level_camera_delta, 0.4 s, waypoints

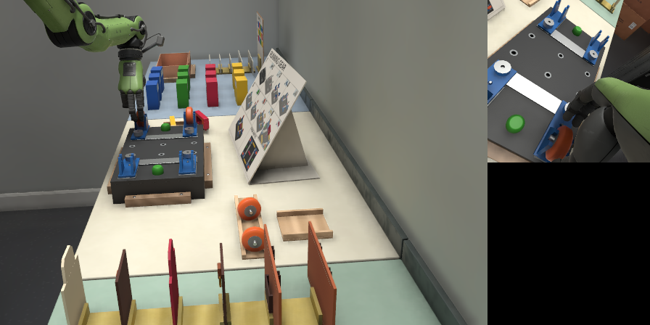R -303 446 1427, -2 97 25, 2 25 -97, 53, tips 15 13 124, 24 81 125, 6 81 126, -10 40 66. Base. Camera 566, -1 39 92, 100 3 0

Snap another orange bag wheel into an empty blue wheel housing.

R500516500500500500501t500499500i500500500m500500500r500500499 B500500500
